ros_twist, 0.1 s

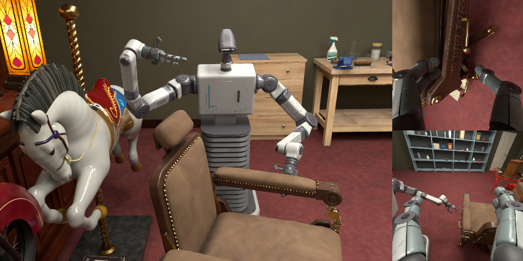R 522 -237 1357, 21 96 -20, 97 -19 13, 126, tips 0 -75 146, 12 74 147, -12 74 147. L 621 271 692, 58 -31 -76, -75 15 -64, 63, tips 0 41 145, 12 -40 146, -12 -40 146. Camera 2113 -99 1648, -93 -4 -38, -3 100 -3

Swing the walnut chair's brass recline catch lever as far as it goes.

right_twist: {linear: {x: 0.000, y: 0.000, z: 0.000}, angular: {x: 0.00, y: 0.00, z: 0.00}}
right_gripper: {position: 0.126}
right_thumb: {thumb_x: 0.000, thumb_y: 0.000, thumb_z: 0.000}
right_index: {index_x: 0.000, index_y: 0.000, index_z: 0.000}
right_middle: {middle_x: 0.000, middle_y: 0.000, middle_z: 0.000}
left_twist: {linear: {x: 0.064, y: -0.056, z: -0.205}, angular: {x: 0.19, y: -0.14, z: -0.12}}
left_gripper: {position: 0.064}
left_thumb: {thumb_x: 0.000, thumb_y: 0.000, thumb_z: 0.000}
left_index: {index_x: 0.000, index_y: 0.000, index_z: 0.000}
left_middle: {middle_x: 0.000, middle_y: 0.000, middle_z: 0.000}
